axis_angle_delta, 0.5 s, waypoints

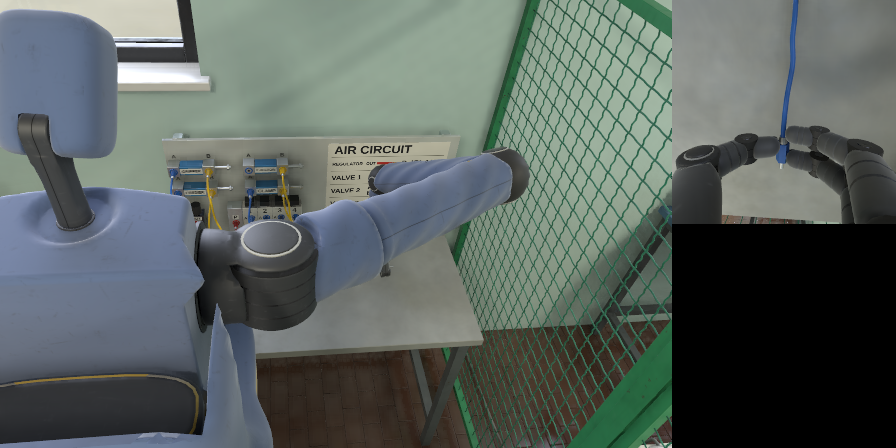R 673 -585 66, 0 -14 -99, 100 1 -1, 6, tips 0 -16 158, 15 11 160, -15 14 160. Base. Camera -428 -253 1289, 73 -11 -68, -11 -99 5

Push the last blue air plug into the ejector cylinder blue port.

position: -2.8 3.6 6.7; rotation: 0.00 0.05 1.00 6.7; gripper: 0.0; thumb: 0.0 0.6 -0.3; index: 0.0 -0.6 -0.3; middle: 0.0 -0.6 -0.2
base: 0.0 0.0 0.0
